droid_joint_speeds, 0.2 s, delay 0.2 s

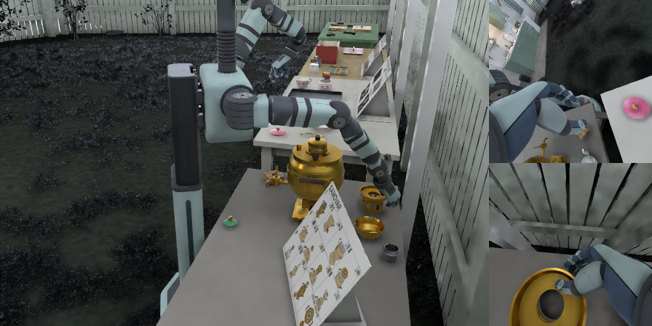R joints 91 5 16 58 2 -6 54, 650 -125 752, 12 68 -73, 63 -62 -47, 26, tips 13 20 105, 18 59 105, 4 58 105, -11 59 102. L joints 153 9 -24 99 37 -77 122, 350 429 1076, 13 0 -99, 99 5 13, 35, tips 13 -15 104, 20 -63 105, 6 -63 106, -8 -33 55. Torso joints 732. Base. Camera -129 -1478 1611, 15 89 -44, 99 -16 0

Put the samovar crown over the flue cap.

[0.00, 0.00, 0.00, 0.00, 0.00, 0.00, 0.00, 0.85, 0.000, 0.007, 0.000, 0.000, -0.015, 0.000, 0.000, -0.007, 0.000, 0.000, -0.011, 0.000, 0.00, 0.00, 0.00, 0.00, 0.00, 0.00, 0.00, 0.56, 0.000, 0.000, 0.000, 0.000, 0.000, 0.000, 0.000, 0.000, 0.000, 0.000, 0.000, 0.000, 0.000, 0.000, 0.000, 0.00]
